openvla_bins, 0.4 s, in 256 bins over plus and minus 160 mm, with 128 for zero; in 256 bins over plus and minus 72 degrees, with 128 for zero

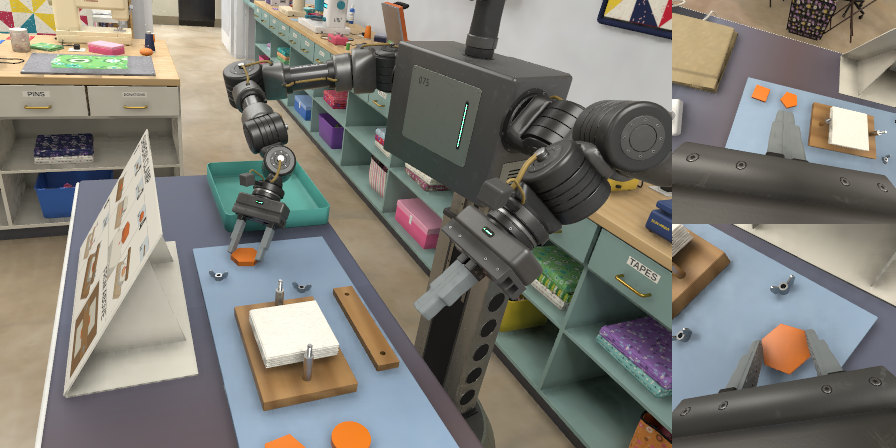R -191 59 1110, -30 92 -25, -94 -24 25, 54. L 107 95 604, -73 68 8, -36 -47 80, 0. Base. Camera 628, 10 -87 -47

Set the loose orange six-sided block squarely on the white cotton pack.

128 126 127 128 128 128 103 128 128 128 128 128 128 0 128 128 128
